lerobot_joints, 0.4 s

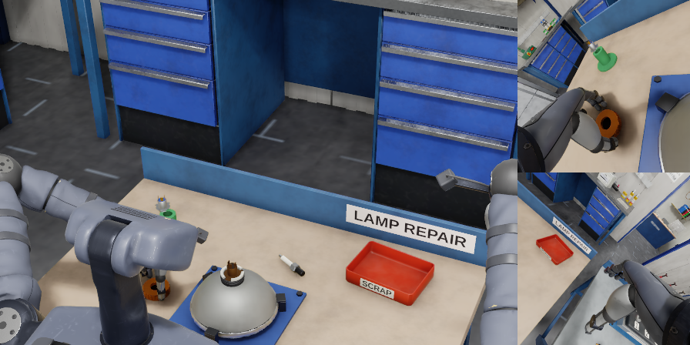R joints 7 110 21 89 108 -80 7, 450 -499 320, 0 0 -100, 100 0 0, 96, tips 15 -12 123, 21 106 124, 4 106 125, -13 107 122, -28 104 102. L joints 116 35 -125 124 66 -83 127, 486 183 23, -1 0 -100, -80 -60 1, 65, tips 15 -7 124, 24 -86 125, 6 -86 126, -10 -40 66, -21 -39 59. Torso joints 544. Camera -762 -521 1251, 78 29 -56, 33 -94 -3
{"right_j1.pos": 7.2, "right_j2.pos": 110.4, "right_j3.pos": 21.2, "right_j4.pos": 89.4, "right_j5.pos": 108.0, "right_j6.pos": -80.4, "right_j7.pos": 6.8, "right_grip.pos": 100, "right_thumb_x.pos": 15.0, "right_thumb_y.pos": -12.0, "right_thumb_z.pos": 123.1, "right_index_x.pos": 21.1, "right_index_y.pos": 105.6, "right_index_z.pos": 124.2, "right_middle_x.pos": 4.0, "right_middle_y.pos": 106.3, "right_middle_z.pos": 125.3, "right_ring_x.pos": -12.5, "right_ring_y.pos": 106.7, "right_ring_z.pos": 121.6, "right_little_x.pos": -28.1, "right_little_y.pos": 104.3, "right_little_z.pos": 102.2, "left_j1.pos": 116.5, "left_j2.pos": 35.2, "left_j3.pos": -125.2, "left_j4.pos": 123.6, "left_j5.pos": 66.2, "left_j6.pos": -82.8, "left_j7.pos": 126.6, "left_grip.pos": 67, "left_thumb_x.pos": 15.2, "left_thumb_y.pos": -6.8, "left_thumb_z.pos": 124.4, "left_index_x.pos": 24.2, "left_index_y.pos": -86.4, "left_index_z.pos": 125.3, "left_middle_x.pos": 5.8, "left_middle_y.pos": -86.2, "left_middle_z.pos": 125.5, "left_ring_x.pos": -9.8, "left_ring_y.pos": -40.0, "left_ring_z.pos": 66.0, "left_little_x.pos": -21.2, "left_little_y.pos": -38.9, "left_little_z.pos": 59.4, "t1.pos": 543.7}

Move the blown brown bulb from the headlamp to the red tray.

{"right_j1.pos": 7.1, "right_j2.pos": 110.4, "right_j3.pos": 21.3, "right_j4.pos": 89.4, "right_j5.pos": 108.0, "right_j6.pos": -80.4, "right_j7.pos": 6.8, "right_grip.pos": 100, "right_thumb_x.pos": 14.9, "right_thumb_y.pos": -12.0, "right_thumb_z.pos": 123.1, "right_index_x.pos": 21.1, "right_index_y.pos": 105.6, "right_index_z.pos": 124.2, "right_middle_x.pos": 3.9, "right_middle_y.pos": 106.3, "right_middle_z.pos": 125.3, "right_ring_x.pos": -12.6, "right_ring_y.pos": 106.7, "right_ring_z.pos": 121.6, "right_little_x.pos": -28.2, "right_little_y.pos": 104.3, "right_little_z.pos": 102.2, "left_j1.pos": 125.4, "left_j2.pos": 37.1, "left_j3.pos": -119.8, "left_j4.pos": 124.7, "left_j5.pos": 74.2, "left_j6.pos": -82.0, "left_j7.pos": 113.1, "left_grip.pos": 66, "left_thumb_x.pos": 15.2, "left_thumb_y.pos": -9.0, "left_thumb_z.pos": 124.4, "left_index_x.pos": 23.7, "left_index_y.pos": -85.0, "left_index_z.pos": 125.3, "left_middle_x.pos": 5.8, "left_middle_y.pos": -84.6, "left_middle_z.pos": 125.5, "left_ring_x.pos": -10.0, "left_ring_y.pos": -39.9, "left_ring_z.pos": 65.7, "left_little_x.pos": -20.9, "left_little_y.pos": -38.8, "left_little_z.pos": 59.3, "t1.pos": 543.5}
